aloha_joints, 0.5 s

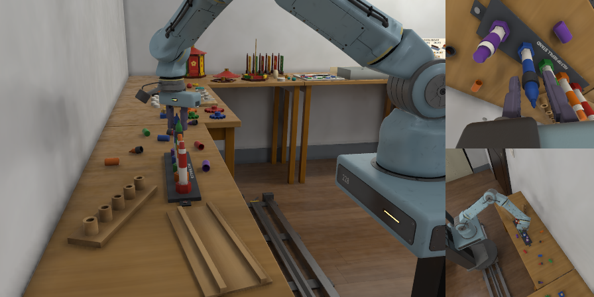R joints 7 51 -38 89 -126 -63 -92, 562 -281 117, 0 0 -100, -78 62 0, 30. Torso joints 493. Base. Camera 589 703 361, -15 -94 -30, -99 16 0
[0.114, 0.888, -0.665, 1.546, -2.203, -1.094, -1.598, 0.41, 0.493, 0.000, 0.000, 0.000]

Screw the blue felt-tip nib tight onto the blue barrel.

[0.168, 0.837, -0.523, 1.572, -2.361, -1.014, -2.442, 0.41, 0.494, 0.000, 0.000, 0.000]
